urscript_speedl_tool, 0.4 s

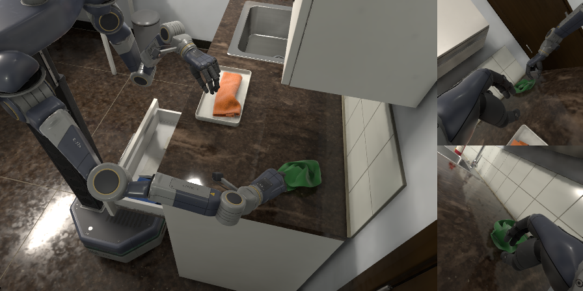R 196 816 490, 38 87 33, 66 -50 56, 18, tips 15 30 125, 23 64 125, 6 63 125, -10 40 66, -21 39 59. L -7 682 776, 38 82 -43, -56 57 60, 29, tips 15 -25 124, 24 -69 126, 6 -69 126, -10 -40 66, -21 -39 60. Base. Camera 1761, 3 79 62, 100 -3 0

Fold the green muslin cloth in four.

speedl(in_tool([-0.002, 0.000, 0.028, 0.00, 0.00, 0.00]), a=5) # right
rq_move(205) # right
set_thumb([0.000, 0.000, 0.000]) # right
set_index([0.000, 0.000, 0.000]) # right
set_middle([0.000, 0.000, 0.000]) # right
set_ring([0.000, 0.000, 0.000]) # right
set_little([0.000, 0.000, 0.000]) # right
speedl(in_tool([0.000, 0.000, 0.000, 0.00, 0.00, 0.00]), a=5) # left
rq_move(179) # left
set_thumb([0.000, 0.000, 0.000]) # left
set_index([0.000, 0.000, 0.000]) # left
set_middle([0.000, 0.000, 0.000]) # left
set_ring([0.000, 0.000, 0.000]) # left
set_little([0.000, 0.000, 0.000]) # left
set_base([0.000, 0.000, 0.000])
